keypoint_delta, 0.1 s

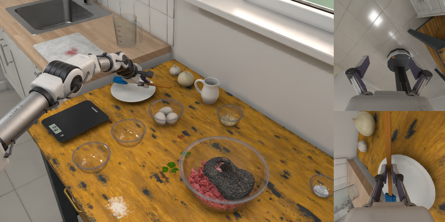R -88 791 1202, 44 75 49, -22 62 -75, 12. L -877 688 1142, 0 100 0, 99 0 -12, 96. Camera 855, 0 62 79, 100 0 0

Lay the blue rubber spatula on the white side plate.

R502517498498508492503494509 L500500500501500500501500500
